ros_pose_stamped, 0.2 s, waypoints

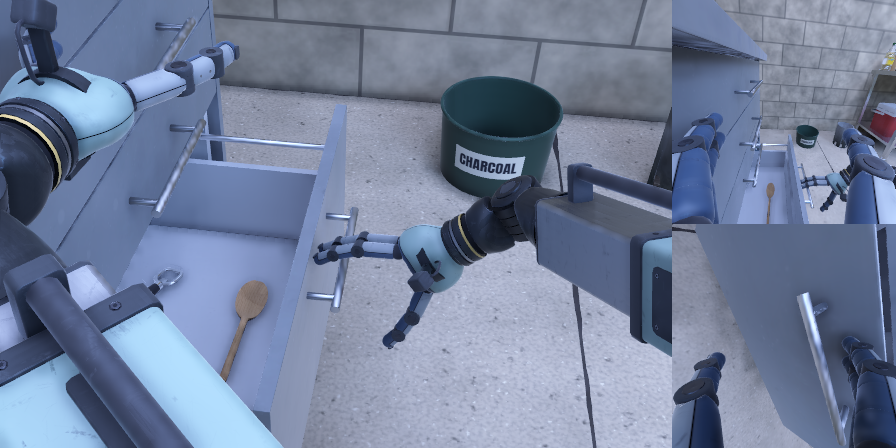R 657 -241 178, 51 56 -65, 64 27 72, 126, tips 0 -75 146, 12 72 147, -12 74 147. L 642 18 614, 66 -75 -7, -75 -66 3, 126, tips 0 75 145, 12 -74 147, -12 -74 147. Camera 88 238 910, 61 -47 -64, -60 -80 1
right_pose: {position: {x: 0.6574, y: -0.2407, z: 0.1777}, orientation: {x: 0.450, y: 0.790, z: 0.406, w: 0.090}}
right_gripper: {position: 0.1261}
right_thumb: {thumb_x: 0.0000, thumb_y: -0.0749, thumb_z: 0.1456}
right_index: {index_x: 0.0115, index_y: 0.0716, index_z: 0.1474}
right_middle: {middle_x: -0.0115, middle_y: 0.0736, middle_z: 0.1467}
left_pose: {position: {x: 0.6423, y: 0.0183, z: 0.6135}, orientation: {x: 0.670, y: -0.294, z: 0.617, w: 0.290}}
left_gripper: {position: 0.1261}
left_thumb: {thumb_x: 0.0000, thumb_y: 0.0752, thumb_z: 0.1454}
left_index: {index_x: 0.0115, index_y: -0.0741, index_z: 0.1465}
left_middle: {middle_x: -0.0115, middle_y: -0.0741, middle_z: 0.1465}

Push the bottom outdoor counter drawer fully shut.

right_pose: {position: {x: 0.7687, y: -0.1300, z: 0.1734}, orientation: {x: 0.441, y: 0.781, z: 0.429, w: 0.104}}
right_index: {index_x: 0.0115, index_y: 0.0766, index_z: 0.1454}
left_pose: {position: {x: 0.6426, y: 0.0190, z: 0.6131}, orientation: {x: 0.670, y: -0.294, z: 0.617, w: 0.291}}
